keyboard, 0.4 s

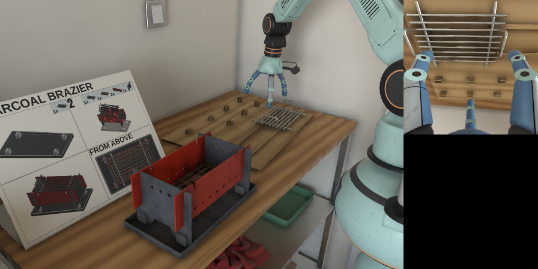R 239 418 1213, -4 100 5, -89 -1 -46, 142, tips 0 -82 147, 71 41 147, -71 41 147. Base. Camera 525, 0 43 90, 100 -1 0

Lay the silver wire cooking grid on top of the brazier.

> d13 f8 w25 k3 l2 x1
